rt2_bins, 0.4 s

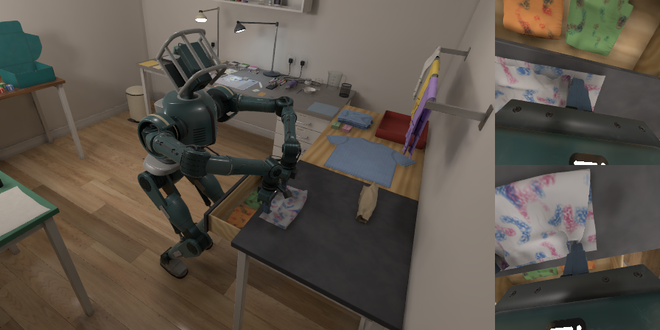R 500 -102 782, 1 0 -100, 1 -100 0, 0. L 497 71 779, 0 0 -100, -1 100 0, 0. Base. Camera 826 -914 1592, -39 73 -57, 86 51 6

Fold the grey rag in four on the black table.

0 128 131 128 128 128 128 255 128 124 128 128 128 128 255 128 128 128
